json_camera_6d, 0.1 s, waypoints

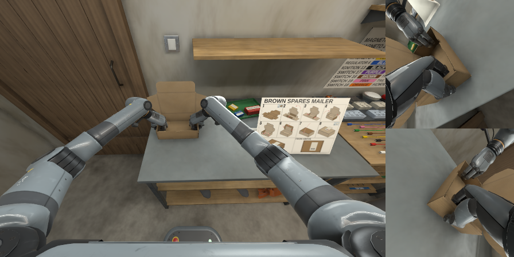R 25 -4 795, 5 51 86, -100 7 1, 5, tips 16 33 124, 24 55 124, 6 54 123, -14 43 55. L -203 5 789, -17 51 84, -99 -5 -16, 6, tips 16 -35 123, 24 -57 122, 6 -57 122, -14 -43 56. Base. Head 0 48. Camera 1422, 0 -67 -74
{"right": {"position": [0.025, -0.004, 0.795], "rotation": [0.055, 0.859, -0.510, -0.997, 0.070, 0.011], "gripper": 0.005, "thumb": [0.016, 0.033, 0.124], "index": [0.024, 0.055, 0.124], "middle": [0.006, 0.054, 0.123], "ring": [-0.014, 0.043, 0.055]}, "left": {"position": [-0.203, 0.005, 0.789], "rotation": [0.037, 0.859, -0.510, -0.986, -0.053, -0.161], "gripper": 0.006, "thumb": [0.016, -0.035, 0.123], "index": [0.024, -0.057, 0.122], "middle": [0.006, -0.057, 0.122], "ring": [-0.014, -0.043, 0.056]}, "base": [0.000, 0.000, 0.000], "head": [0.001, 0.837]}

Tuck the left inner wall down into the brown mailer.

{"right": {"position": [0.023, -0.003, 0.796], "rotation": [0.046, 0.851, -0.523, -0.998, 0.060, 0.010], "gripper": 0.004, "thumb": [0.016, 0.032, 0.124], "index": [0.024, 0.056, 0.123], "middle": [0.006, 0.055, 0.123], "ring": [-0.013, 0.043, 0.057]}, "left": {"position": [-0.202, 0.008, 0.791], "rotation": [0.040, 0.853, -0.520, -0.986, -0.050, -0.158], "gripper": 0.006, "thumb": [0.016, -0.033, 0.123], "index": [0.024, -0.058, 0.122], "middle": [0.006, -0.058, 0.122], "ring": [-0.014, -0.043, 0.057]}, "base": [0.000, 0.000, 0.001], "head": [-0.003, 0.836]}
